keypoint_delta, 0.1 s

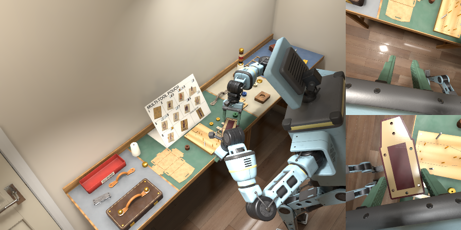R 206 1243 1232, -14 92 -37, -92 1 38, 72. L 102 1140 897, -26 93 24, 68 0 73, 33. Base. Camera 2213, -7 68 73, 99 11 0

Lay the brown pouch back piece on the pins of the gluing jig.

R500500501493500502506500497 L500500501500500499500500499 B498512505
